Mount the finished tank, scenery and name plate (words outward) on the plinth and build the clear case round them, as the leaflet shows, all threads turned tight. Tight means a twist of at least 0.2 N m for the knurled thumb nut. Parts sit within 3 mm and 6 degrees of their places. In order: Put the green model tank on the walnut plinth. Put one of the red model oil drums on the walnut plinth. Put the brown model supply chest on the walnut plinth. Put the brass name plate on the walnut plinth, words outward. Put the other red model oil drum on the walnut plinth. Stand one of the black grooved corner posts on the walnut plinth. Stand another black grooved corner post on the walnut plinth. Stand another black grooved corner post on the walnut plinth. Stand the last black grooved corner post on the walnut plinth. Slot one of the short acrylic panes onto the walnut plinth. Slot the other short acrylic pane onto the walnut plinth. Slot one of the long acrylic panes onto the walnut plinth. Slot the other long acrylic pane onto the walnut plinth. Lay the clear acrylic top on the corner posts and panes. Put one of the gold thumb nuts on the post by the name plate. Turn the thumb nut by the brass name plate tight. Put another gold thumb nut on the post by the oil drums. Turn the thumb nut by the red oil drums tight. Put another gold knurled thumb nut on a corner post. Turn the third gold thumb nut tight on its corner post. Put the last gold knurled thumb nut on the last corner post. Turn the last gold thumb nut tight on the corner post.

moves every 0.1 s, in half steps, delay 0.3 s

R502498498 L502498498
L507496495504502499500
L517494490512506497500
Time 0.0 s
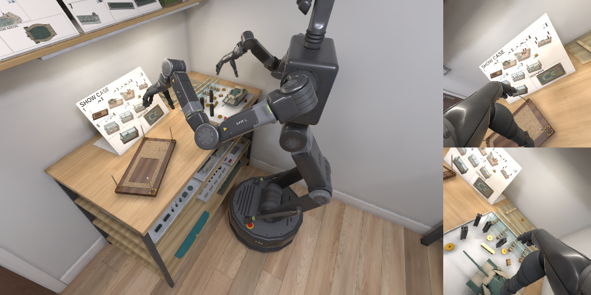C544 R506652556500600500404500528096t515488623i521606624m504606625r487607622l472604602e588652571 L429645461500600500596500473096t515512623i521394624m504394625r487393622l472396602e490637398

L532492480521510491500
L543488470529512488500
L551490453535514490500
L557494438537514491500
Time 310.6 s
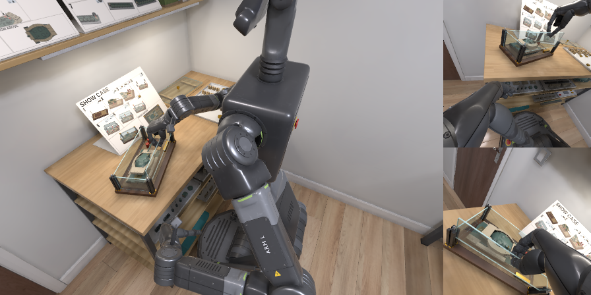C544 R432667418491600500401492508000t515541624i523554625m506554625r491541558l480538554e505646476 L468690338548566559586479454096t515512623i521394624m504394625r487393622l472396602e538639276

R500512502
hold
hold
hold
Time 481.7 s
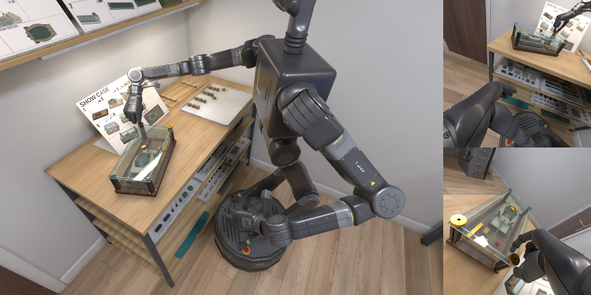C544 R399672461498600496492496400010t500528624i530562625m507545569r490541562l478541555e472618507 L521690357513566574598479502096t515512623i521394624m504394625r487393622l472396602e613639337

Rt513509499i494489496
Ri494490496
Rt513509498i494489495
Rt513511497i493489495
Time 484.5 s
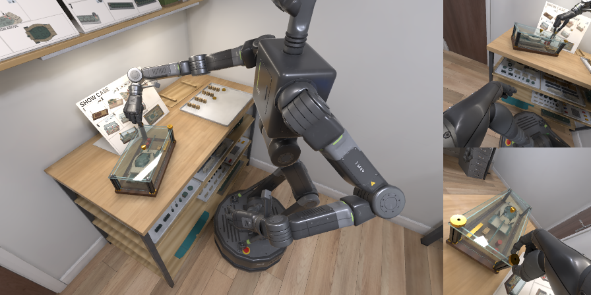C544 R399672461498600496492496400008t507529624i523560625m507545569r490541562l478541555e472618507 L521690357513566574598479502096t515512623i521394624m504394625r487393622l472396602e613639337

Rt502500500i497501500
Rt501497500i499504500
Rt500496500i500505500
Rt497497499i504503499
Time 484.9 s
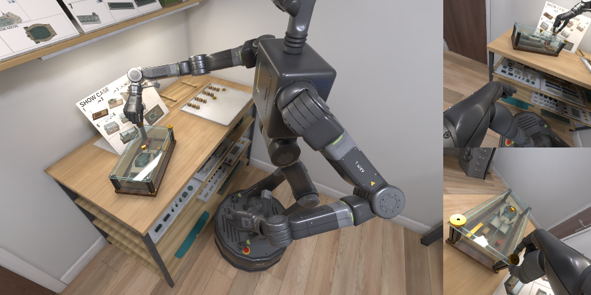C544 R399672461498600496492496400011t515527624i516563625m507545569r490541562l478541555e472618507 L521690357513566574598479502096t515512623i521394624m504394625r487393622l472396602e613639337

Rt490500500i509499500
Rt485505500i513495500
Rt486508500i512493500
Rt495509499i506492499
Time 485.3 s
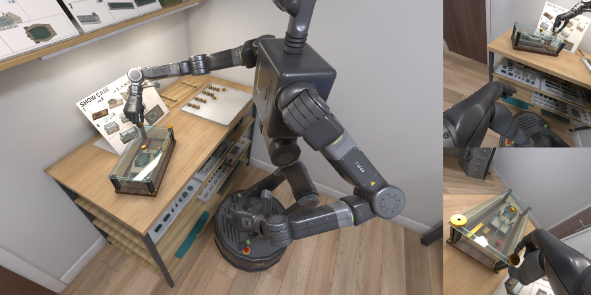C544 R399672461498600496492496400017t513524624i518567625m507545569r490541562l478541555e472618507 L521690357513566574598479502096t515512623i521394624m504394625r487393622l472396602e613639337

Rt505512499i498489498
Rt511514498i492485496
Rt514510499
Ri494489496
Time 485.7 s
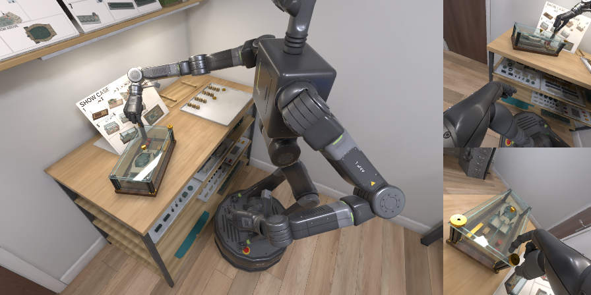C544 R399672461498600496492496400003t500533624i530557625m507545569r490541562l478541555e472618507 L521690357513566574598479502096t515512623i521394624m504394625r487393622l472396602e613639337

Ri494489496
Rt512510498i493489495
Rt513511497
Rt514513496i494488494
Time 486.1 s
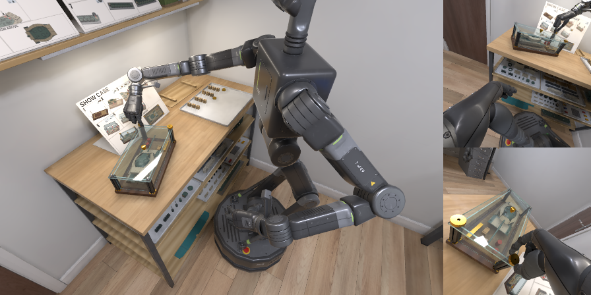C544 R399672461498600496492496400004t503532624i528557626m507545569r490541562l478541555e472618507 L521690357513566574598479502096t515512623i521394624m504394625r487393622l472396602e613639337

Rt513514495i495487494
Rt512515495i495486494
Rt510516495
Rt503500500i496500500
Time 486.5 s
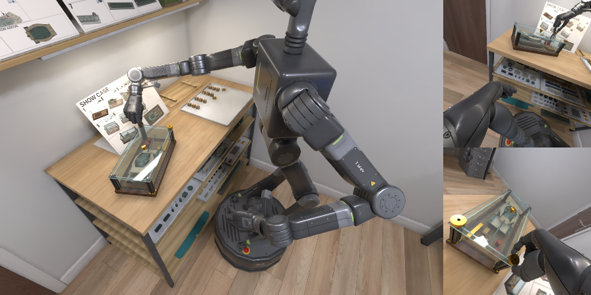C544 R399672461498600496492496400010t510528624i521562626m507545569r490541562l478541555e472618507 L521690357513566574598479502096t515512623i521394624m504394625r487393622l472396602e613639337

Rt501498500i499502500
Rt500496500i499504500
Rt498497499i502503499
Rt493499499i507501499
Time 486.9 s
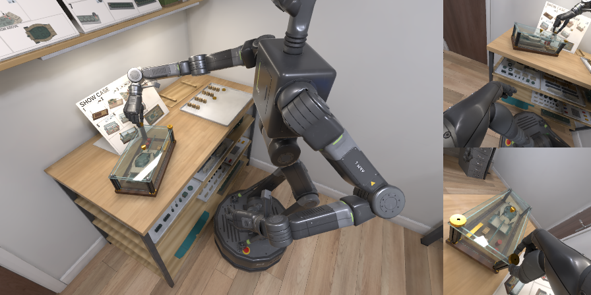C544 R399672461498600496492496400013t514526624i515564626m507545569r490541562l478541555e472618507 L521690357513566574598479502096t515512623i521394624m504394625r487393622l472396602e613639337

Rt487503500i512497500
Rt486507500i514494500
Rt491508500i509493500
Rt500510500i501490499
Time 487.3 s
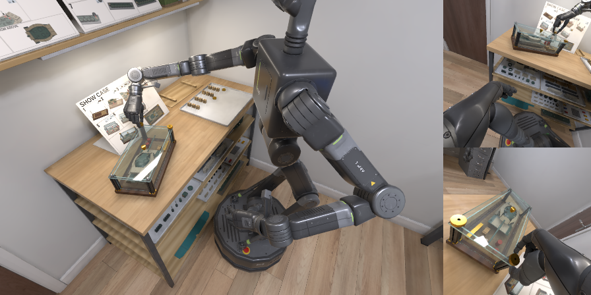C544 R399672461498600496492496400016t508524624i522566625m507545569r490541562l478541555e472618507 L521690357513566574598479502096t515512623i521394624m504394625r487393622l472396602e613639337

Rt509513499i494487497
Rt512514498i492485495
Rt513509499i493489496
R500500500
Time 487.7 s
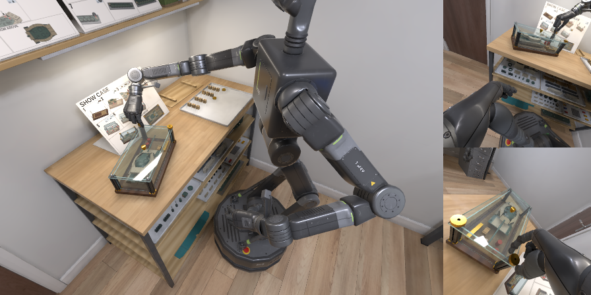C544 R399672461498600496492496400003t500533624i530557625m507545569r490541562l478541555e472618507 L521690357513566574598479502096t515512623i521394624m504394625r487393622l472396602e613639337

Rt513509498i493489495
Rt513511497i494489495
Rt514512496i494489494
Ri494488494
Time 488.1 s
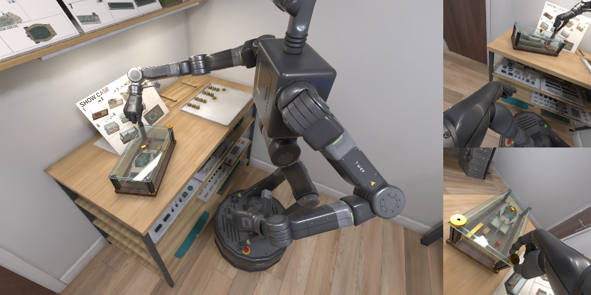C544 R399672461498600496492496400004t503532625i527558626m507545569r490541562l478541555e472618507 L521690357513566574598479502096t515512623i521394624m504394625r487393622l472396602e613639337

Rt513514495
Rt511516495i496486495
hold
Rt502499500i498501500
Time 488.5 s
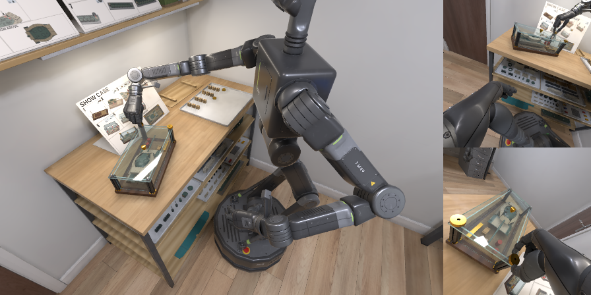C544 R399672461498600496492496400010t510528624i520562625m507545569r490541562l478541555e472618507 L521690357513566574598479502096t515512623i521394624m504394625r487393622l472396602e613639337

Rt500496500i500504500
Rt499495500i501504500
Rt495498500i505502500
Rt489501500i510499500
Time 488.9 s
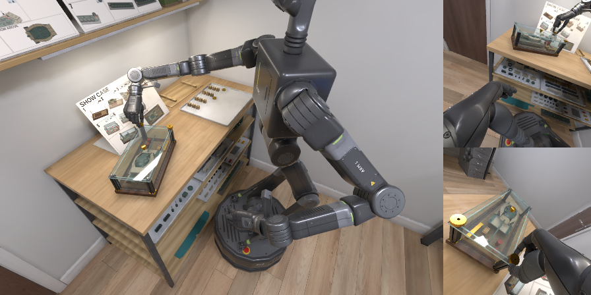C544 R399672461498600496492496400013t515527624i515564625m507545569r490541562l478541555e472618507 L521690357513566574598479502096t515512623i521394624m504394625r487393622l472396602e613639337

Rt485506500i513494500
Rt487507500i511493500
Rt496509499i504491499
Rt506512499i496488497
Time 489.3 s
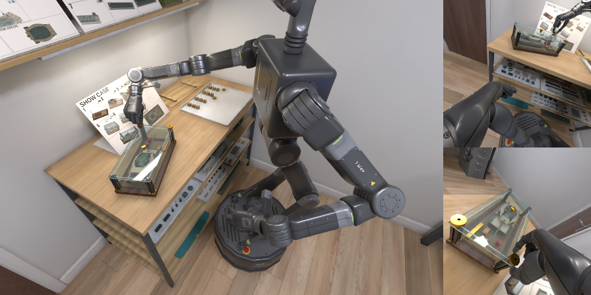C544 R399672461498600496492496400016t507524624i523566626m507545569r490541562l478541555e472618507 L521690357513566574598479502096t515512623i521394624m504394625r487393622l472396602e613639337

Rt512515498i492485495
Rt513509499i493489496
Rt513509499
Rt513509498
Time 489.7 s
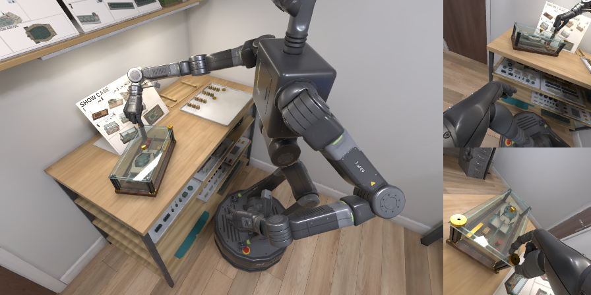C544 R399672461498600496492496400002t501533624i529557625m507545569r490541562l478541555e472618507 L521690357513566574598479502096t515512623i521394624m504394625r487393622l472396602e613639337

Rt513511497i494489495
Rt513512497
Rt513513496i493488494
Rt513514495
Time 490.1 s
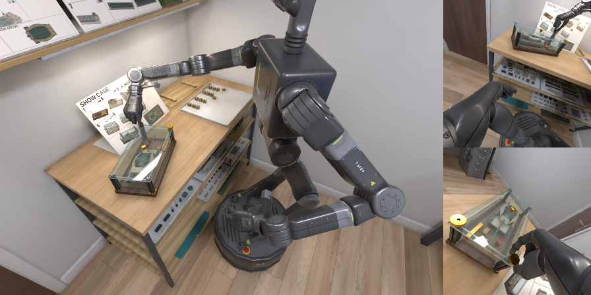C544 R399672461498600496492496400005t504531624i527558625m507545569r490541562l478541555e472618507 L521690357513566574598479502096t515512623i521394624m504394625r487393622l472396602e613639337

Rt512515495i495486494
Rt510516495i498485495
Rt503500500i497500500
Rt501497500i499503500
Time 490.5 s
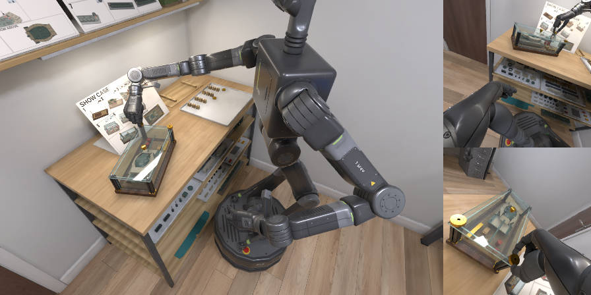C544 R399672461498600496492496400010t511528624i519562625m507545569r490541562l478541555e472618507 L521690357513566574598479502096t515512623i521394624m504394625r487393622l472396602e613639337

Rt500495500i499504500
Rt498497499i503503499
Rt491500500i508500500
Rt486504500i513496500
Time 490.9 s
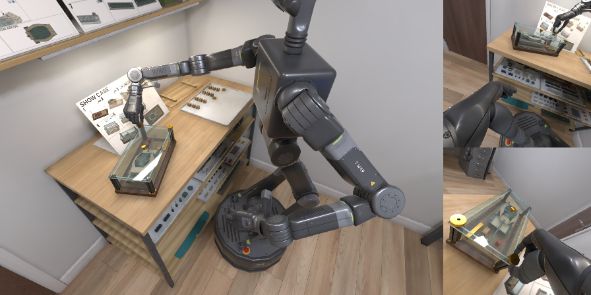C544 R399672461498600496492496400014t514525624i515565626m507545569r490541562l478541555e472618507 L521690357513566574598479502096t515512623i521394624m504394625r487393622l472396602e613639337

Rt486507500i513493500
Rt493509499i507492499
Rt502511499i499490498
Rt510514498i493486496
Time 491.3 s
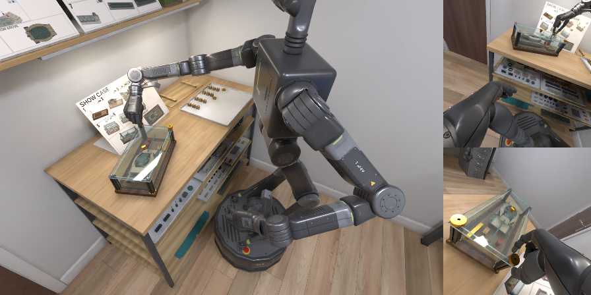C544 R399672461498600496492496400012t501527624i528563626m507545569r490541562l478541555e472618507 L521690357513566574598479502096t515512623i521394624m504394625r487393622l472396602e613639337

Rt511514498i492486495
Rt513509499i494489496
Ri494490496
Rt514510498
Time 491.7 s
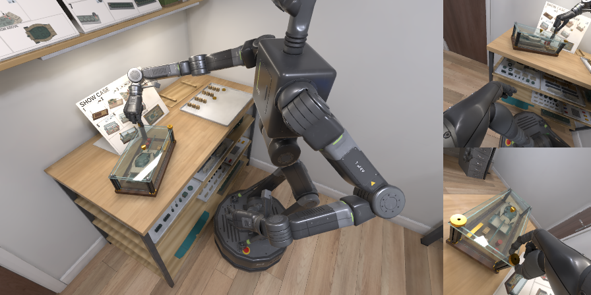C544 R399672461498600496492496400002t501534624i528557625m507545569r490541562l478541555e472618507 L521690357513566574598479502096t515512623i521394624m504394625r487393622l472396602e613639337

Rt514511497i494489495
Rt514512496i494488494
Ri493488495
Rt512514495
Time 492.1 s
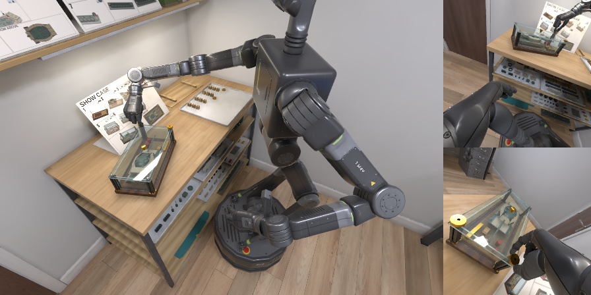C544 R399672461498600496492496400005t504531624i526559625m507545569r490541562l478541555e472618507 L521690357513566574598479502096t515512623i521394624m504394625r487393622l472396602e613639337

Rt511516495i496486495
hold
Rt503498500i498502500
Rt501495500i500505500
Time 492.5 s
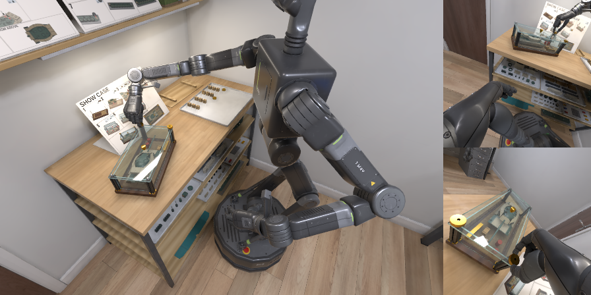C544 R399672461498600496492496400011t511528624i518562626m507545569r490541562l478541555e472618507 L521690357513566574598479502096t515512623i521394624m504394625r487393622l472396602e613639337

Rt499496500i501504500
Rt494498500i506502500
Rt488502500i511498500
Rt485506500i514494500
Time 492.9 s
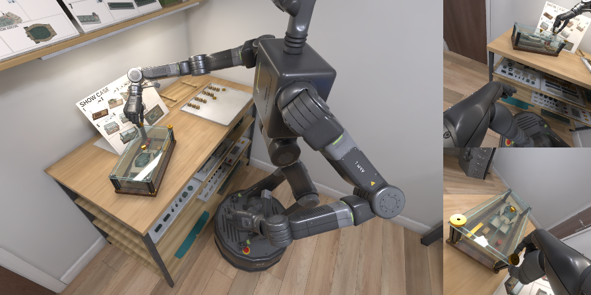C544 R399672461498600496492496400016t515524624i516567626m507545569r490541562l478541555e472618507 L521690357513566574598479502096t515512623i521394624m504394625r487393622l472396602e613639337

Rt489508499i510492499
Rt498510499i502491498
Rt507513499i495487497
Rt512515498i492485495
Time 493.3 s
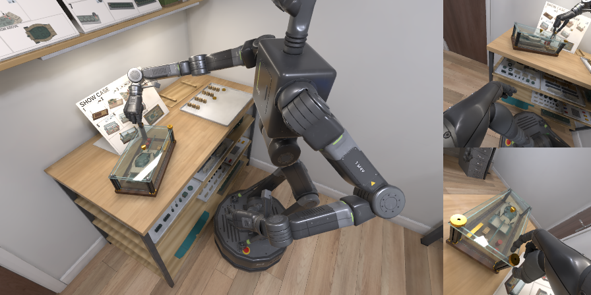C544 R399672461498600496492496400012t501527624i529563626m507545569r490541562l478541555e472618507 L521690357513566574598479502096t515512623i521394624m504394625r487393622l472396602e613639337

Rt513509500i493489497
Rt513509499
Rt513509498i494490495
Rt513511497i494489495
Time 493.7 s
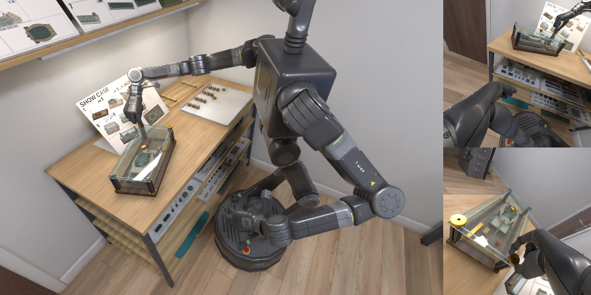C544 R399672461498600496492496400002t501534624i529556625m507545569r490541562l478541555e472618507 L521690357513566574598479502096t515512623i521394624m504394625r487393622l472396602e613639337

Rt513512496i493488494
Rt513513496
Rt513514495i495487494
Ri496486495
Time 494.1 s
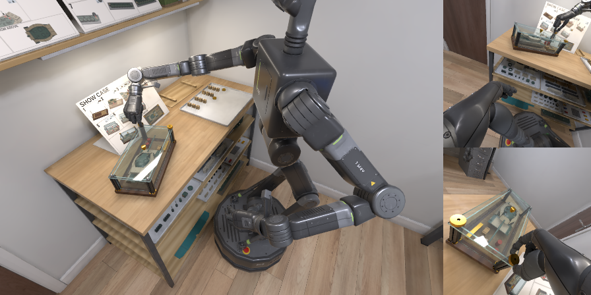C544 R399672461498600496492496400008t506530624i524560626m507545569r490541562l478541555e472618507 L521690357513566574598479502096t515512623i521394624m504394625r487393622l472396602e613639337

hold
Rt502499500i497501500
Rt500496500i500504500
Rt499495500i500504500
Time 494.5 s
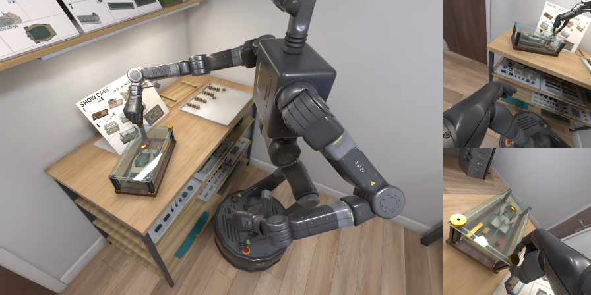C544 R399672461498600496492496400011t514528624i516563625m507545569r490541562l478541555e472618507 L521690357513566574598479502096t515512623i521394624m504394625r487393622l472396602e613639337

Rt496497500i504503500
Rt490501500i509499500
Rt486505500i514495500
Rt487508500i513493500
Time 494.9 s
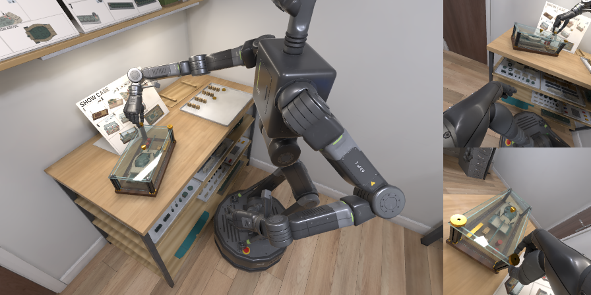C544 R399672461498600496492496400017t514524624i515567626m507545569r490541562l478541555e472618507 L521690357513566574598479502096t515512623i521394624m504394625r487393622l472396602e613639337

Rt495509500i506492499
Rt504512499i497489497
Rt511514498i492485495
Rt514510499
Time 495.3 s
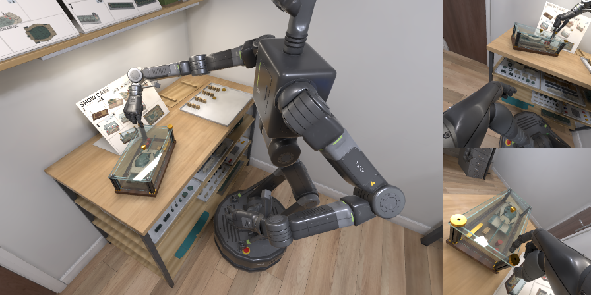C544 R399672461498600496492496400007t499530624i531560626m507545569r490541562l478541555e472618507 L521690357513566574598479502096t515512623i521394624m504394625r487393622l472396602e613639337

Ri494489496
Ri494489496
Rt513510497i493489495
Ri493489495
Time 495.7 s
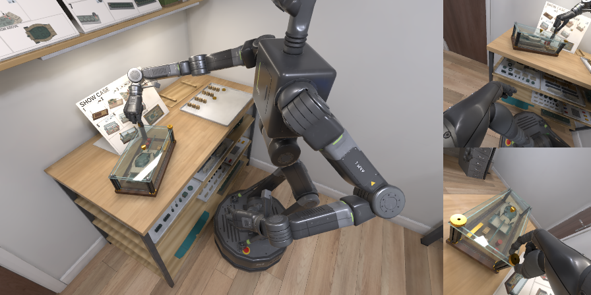C544 R399672461498600496492496400002t502533624i529557625m507545569r490541562l478541555e472618507 L521690357513566574598479502096t515512623i521394624m504394625r487393622l472396602e613639337

Rt514512496i493488495
Rt513514495i494487494
Rt512515495i495487495
hold
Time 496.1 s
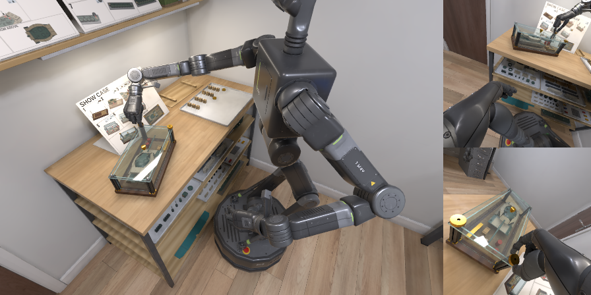C544 R399672461498600496492496400009t507529625i523560626m507545569r490541562l478541555e472618507 L521690357513566574598479502096t515512623i521394624m504394625r487393622l472396602e613639337

Rt503500500i496501500
Rt501498500i498503500
Rt500496499i499505499
Rt499497499i502503499
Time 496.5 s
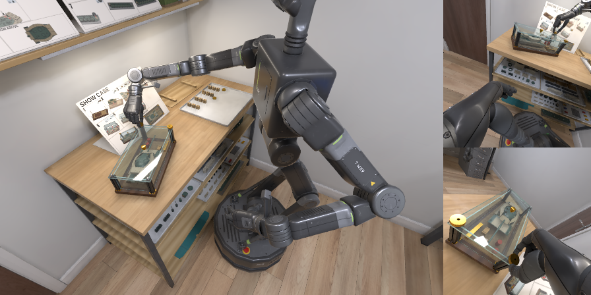C544 R399672461498600496492496400011t514527624i517563626m507545569r490541562l478541555e472618507 L521690357513566574598479502096t515512623i521394624m504394625r487393622l472396602e613639337

Rt493499500i507501500
Rt487503500i512497500
Rt486507500i514493500
Rt491508500i509492500
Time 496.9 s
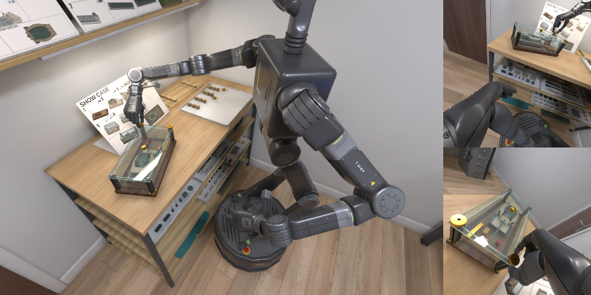C544 R399672461498600496492496400017t512523624i518567625m507545569r490541562l478541555e472618507 L521690357513566574598479502096t515512623i521394624m504394625r487393622l472396602e613639337

Rt500510500i501490499
Rt508513499i493487497
Rt512515498i492485495
Rt513509499i494489496
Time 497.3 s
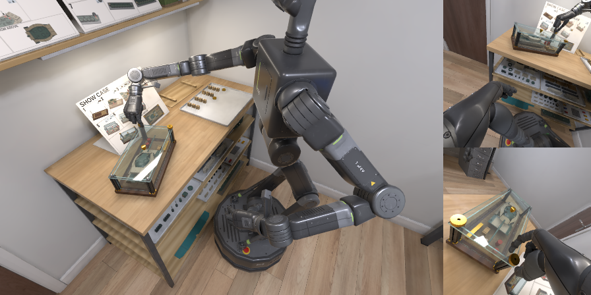C544 R399672461498600496492496400005t499532624i531558625m507545569r490541562l478541555e472618507 L521690357513566574598479502096t515512623i521394624m504394625r487393622l472396602e613639337

Ri494490496
R500500500t513509498i493490495
Rt513511497i493489495
Rt513512496i494488494
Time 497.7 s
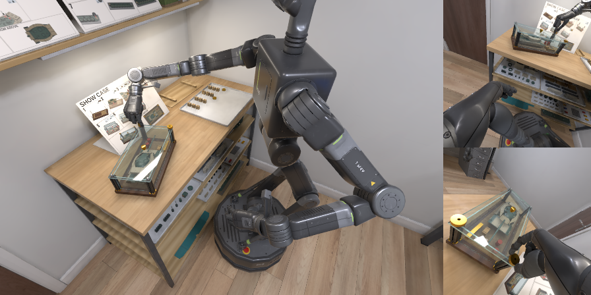C544 R399672461498600496492496400002t502533624i528557625m507545569r490541562l478541555e472618507 L521690357513566574598479502096t515512623i521394624m504394625r487393622l472396602e613639337

Rt513513495i494488494
Rt513514495
Rt511516495i496486495
Rt509516495
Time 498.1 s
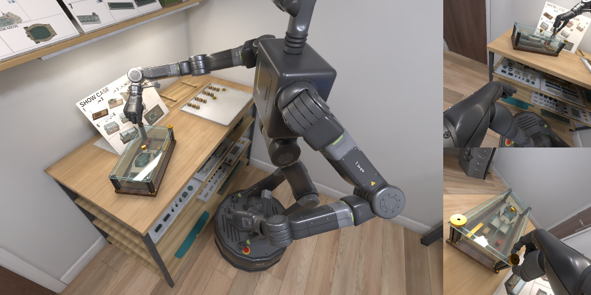C544 R399672461498600496492496400008t507529624i523561625m507545569r490541562l478541555e472618507 L521690357513566574598479502096t515512623i521394624m504394625r487393622l472396602e613639337

Rt502499500i498501500
Rt500496500i500504500
Rt499495500
Rt495497500i505502500
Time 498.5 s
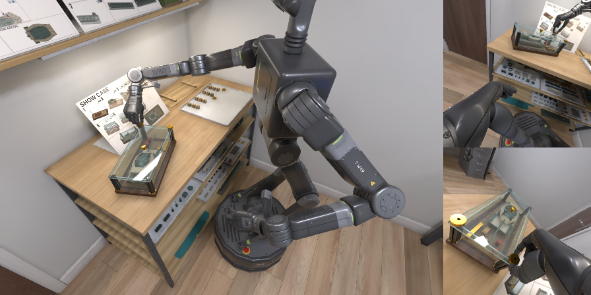C544 R399672461498600496492496400012t515528624i515564625m507545569r490541562l478541555e472618507 L521690357513566574598479502096t515512623i521394624m504394625r487393622l472396602e613639337

Rt489501500i511499500
Rt485506500i514495500
Rt487508500i511493500
Rt496510500i504491499
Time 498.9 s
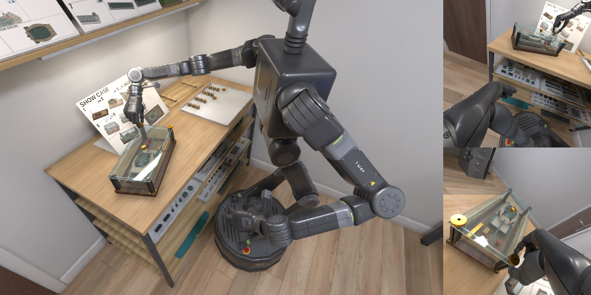C544 R399672461498600496492496400018t512523624i518567625m507545569r490541562l478541555e472618507 L521690357513566574598479502096t515512623i521394624m504394625r487393622l472396602e613639337

Rt506512499i496488497
Rt512515498i492485495
Rt514509499i493489496
hold
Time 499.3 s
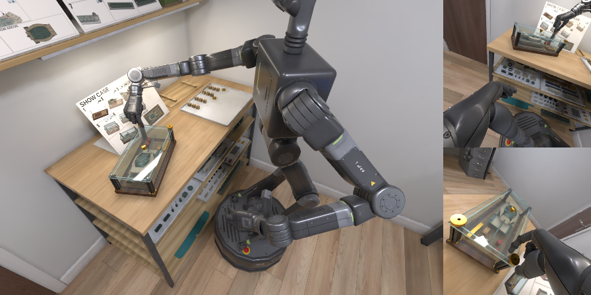C544 R399672461498600496492496400004t499532624i531558625m507545569r490541562l478541555e472618507 L521690357513566574598479502096t515512623i521394624m504394625r487393622l472396602e613639337

Rt513509498i494489496
Rt513510497i494489495
Ri493489495
Rt513513496i493488494
